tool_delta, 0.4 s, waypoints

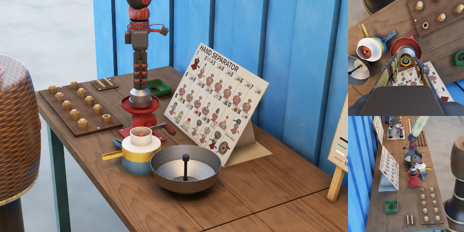R -106 750 1776, 0 100 -1, -11 1 99, 43. Camera 956, 0 45 89, 100 -1 0

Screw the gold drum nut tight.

R500500501500500500478
